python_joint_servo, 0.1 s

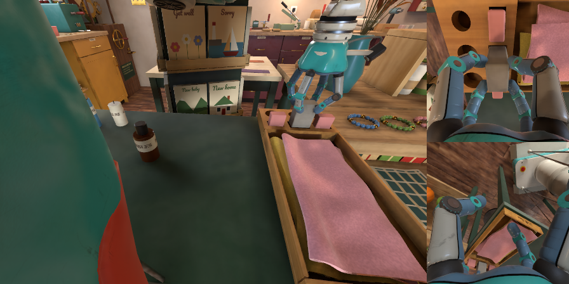R joints 89 59 -81 125 95 -79 -41, 360 -172 169, 0 2 -100, -57 82 1, 44, tips 0 -29 123, 96 0 109, 0 28 123, -95 0 110. L joints 67 45 -63 88 -103 88 -35, 510 209 89, 2 -1 -100, 2 -100 1, 37, tips 0 25 123, 26 0 123, 0 -26 122, -25 0 122. Torso joints 447. Base. Head 52 38. Camera 130 68 252, 48 62 -62, 79 -61 0
right.servo_j([1.556, 1.027, -1.421, 2.181, 1.653, -1.376, -0.715])
right.gripper.move(0.044)
right.move_thumb(0.000, -0.029, 0.123)
right.move_index(0.096, 0.000, 0.109)
right.move_middle(0.000, 0.028, 0.123)
right.move_ring(-0.095, 0.000, 0.110)
left.servo_j([1.167, 0.792, -1.094, 1.542, -1.792, 1.541, -0.608])
left.gripper.move(0.037)
left.move_thumb(0.000, 0.025, 0.123)
left.move_index(0.026, 0.000, 0.123)
left.move_middle(0.000, -0.026, 0.122)
left.move_ring(-0.025, 0.000, 0.122)
torso.move(0.447)
base.move(0.000, 0.000, 0.000)
head.move(0.910, 0.667)

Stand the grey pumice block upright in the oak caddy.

right.move_index(0.095, 0.000, 0.109)
right.move_middle(0.000, 0.029, 0.123)
right.move_ring(-0.096, 0.000, 0.109)
left.servo_j([1.160, 0.788, -1.099, 1.535, -1.799, 1.533, -0.612])
left.gripper.move(0.022)
left.move_thumb(0.000, 0.011, 0.117)
left.move_index(0.007, 0.002, 0.115)
left.move_middle(0.002, -0.009, 0.115)
left.move_ring(-0.008, 0.002, 0.116)
